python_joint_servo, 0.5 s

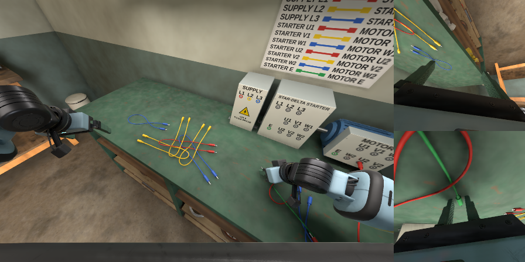R joints 51 66 -51 130 38 -68 50, 437 -288 835, 48 9 -87, -18 98 0, 26. L joints 78 71 -46 123 60 -88 57, 498 380 1008, 49 10 -86, -21 98 0, 110. Torso joints 435. Base. Head 0 46. Camera 179 0 1347, 70 0 -72, 0 -100 0
right.servo_j([0.885, 1.152, -0.886, 2.270, 0.664, -1.195, 0.877])
right.gripper.move(0.026)
left.servo_j([1.363, 1.234, -0.799, 2.154, 1.056, -1.544, 0.996])
left.gripper.move(0.110)
torso.move(0.435)
base.move(0.000, 0.000, 0.000)
head.move(0.000, 0.801)

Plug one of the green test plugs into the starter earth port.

right.servo_j([0.883, 1.154, -0.887, 2.268, 0.666, -1.185, 0.867])
right.gripper.move(0.000)
left.servo_j([1.363, 1.233, -0.799, 2.154, 1.055, -1.545, 0.996])
